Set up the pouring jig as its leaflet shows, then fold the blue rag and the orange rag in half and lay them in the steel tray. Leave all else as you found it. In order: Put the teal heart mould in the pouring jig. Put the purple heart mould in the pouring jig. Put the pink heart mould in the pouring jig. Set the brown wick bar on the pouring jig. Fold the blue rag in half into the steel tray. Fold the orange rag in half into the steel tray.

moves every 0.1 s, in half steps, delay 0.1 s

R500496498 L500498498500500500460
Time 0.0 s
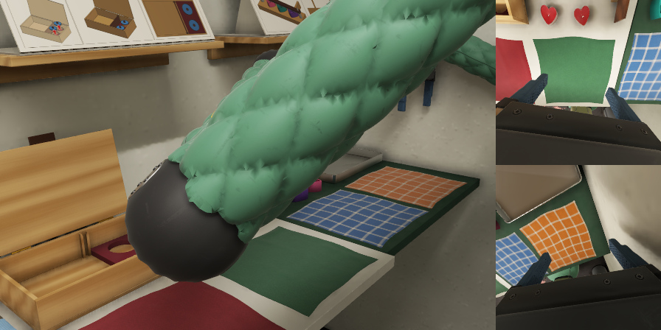C517 R618570602500600500581500559110e706556520 L508583477500600500581500559110e482546355

L501500506500506500460
L502502520500516500460
R502498498 L504504534500528500462
L505508544500536500500
L504508548502538500500
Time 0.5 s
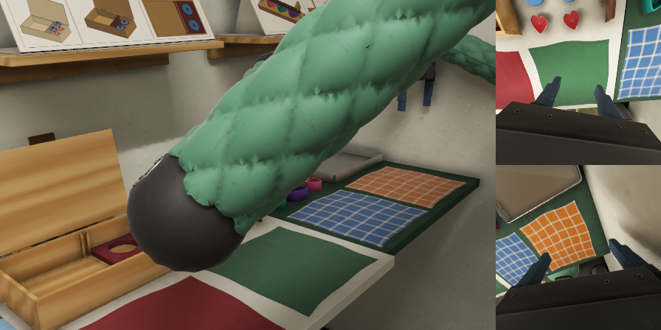C517 R618570602500600500581500559110e706556520 L509585484500600499590500543064e481546362

L504508548502538500500
L504506548500538500500
L504506548500540500500
L504508548500540500500
L504508548502540500500
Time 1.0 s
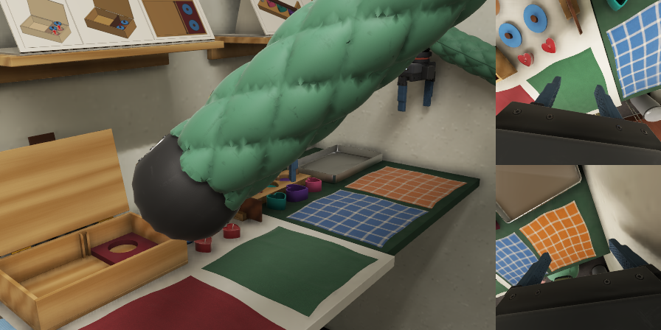C517 R618570602500600500581500559110e706556520 L510588497500600499600500509064e480544375

L504508548502540500500
L506508548500538500500
L504506548500538500500
L504508548502540500500
L504508548502540500500
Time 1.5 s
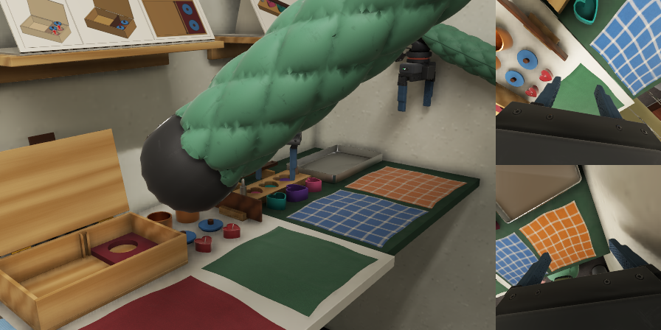C517 R618570602500600500581500559110e706556520 L511591510500600500596500473064e480541388

L501508546500538502500
L504508548500538500500
L504506548502540500500
L504506548502538500500
L504508548502538500500
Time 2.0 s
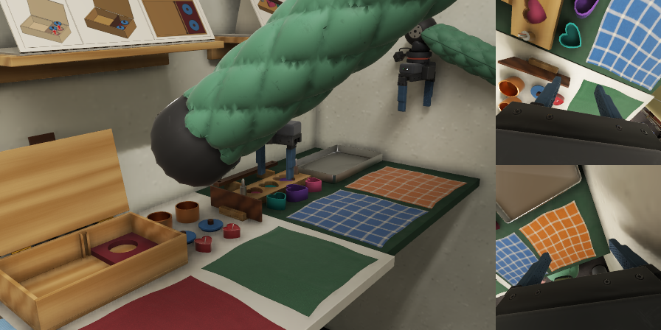C517 R618570602500600500581500559110e706556520 L511593524500600500581500441064e481538401

L502508548500540500500
L503510546500540500500
L504512548502538500500
L503520546502538500500
L500528536502530502500
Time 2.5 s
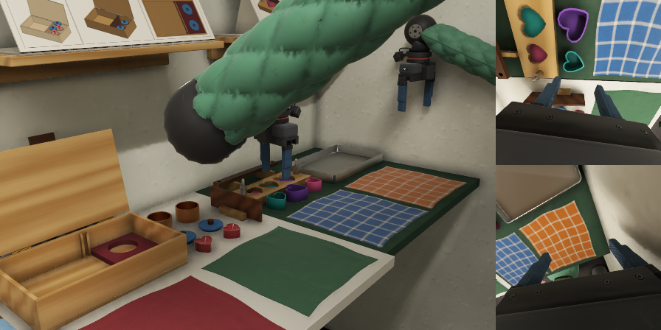C517 R618570602500600500581500559110e706556520 L512598537500600500555500417064e483534413

L503538522500520502500
L501532508500510500500
L500516502
L500504498
hold
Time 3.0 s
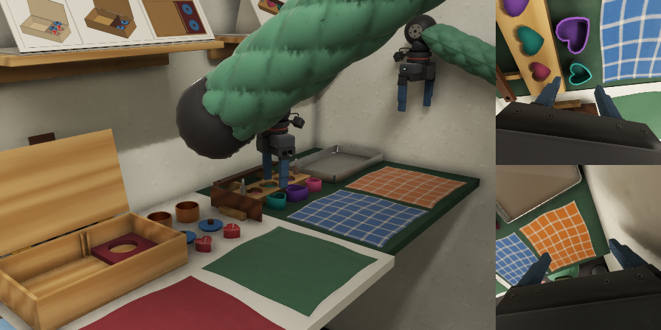C517 R618570602500600500581500559110e706556520 L512604540500600500547500412064e486535417

hold
hold
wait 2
L499496494
hold
hold
